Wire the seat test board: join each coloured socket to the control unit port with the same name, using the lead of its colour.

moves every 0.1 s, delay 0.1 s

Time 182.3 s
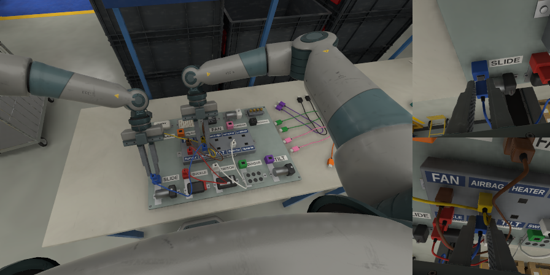C558 R500647335512583446598498519019e571564356 L453648308512578438598500519019e383546318 E489557

R501518499 L501522499502500501500e499527499
L501519496e499519499
R501504499 L501510494
R501499499 L501503493
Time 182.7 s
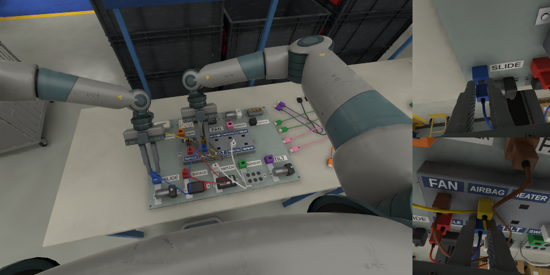C557 R500650335512583445598498519019e570566357 L453651310511577437598501519019e383551319 E489557

R501497499 L501501493
hold
hold
hold
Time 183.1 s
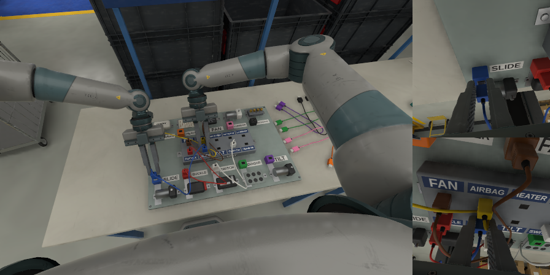C558 R500649335512583445598498519019e571566356 L453650309511578439598501519019e382550317 E489557

R501497499501500500514
hold
hold
R501500498
